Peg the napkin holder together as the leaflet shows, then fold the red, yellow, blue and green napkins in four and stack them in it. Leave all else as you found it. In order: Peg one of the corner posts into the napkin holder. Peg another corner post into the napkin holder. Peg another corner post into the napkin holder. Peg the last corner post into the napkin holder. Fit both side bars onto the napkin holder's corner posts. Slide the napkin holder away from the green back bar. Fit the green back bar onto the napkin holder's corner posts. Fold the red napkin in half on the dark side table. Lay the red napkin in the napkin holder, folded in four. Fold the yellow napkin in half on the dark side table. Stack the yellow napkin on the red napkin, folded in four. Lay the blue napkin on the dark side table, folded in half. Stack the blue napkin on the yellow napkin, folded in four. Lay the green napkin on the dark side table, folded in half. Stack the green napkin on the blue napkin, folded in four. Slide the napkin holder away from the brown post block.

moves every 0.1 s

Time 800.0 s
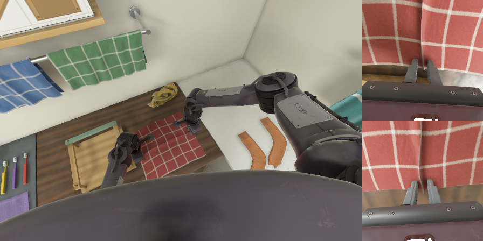C561 R514696338500600500454500589020e564578311 L447696302500600500546500411019e442624213 E492560

hold
R501503499500500500496 L500503498500500500496
L500504498
hold
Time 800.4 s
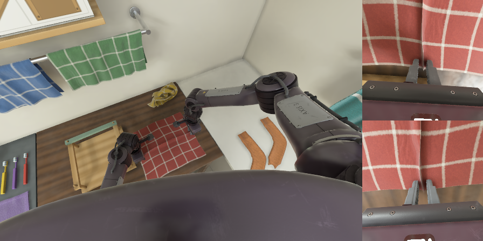C561 R514696338500600500454500589016e564578311 L447696302500600501546501411016e442624213 E492560

R501502499
R501502499500500500495 L500503498500500500495
R501503499
hold
hold
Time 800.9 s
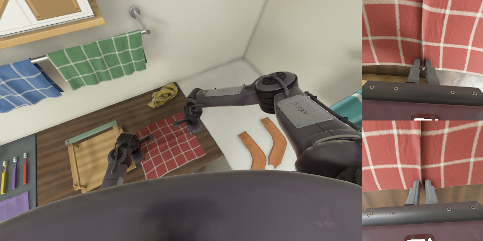C561 R514696338500600500454500589011e565578311 L447696302500600501546501411011e442624213 E492560

R500502498500500500497 L500504499499500500494
L500503499499500500494
R500503499500500500497
hold
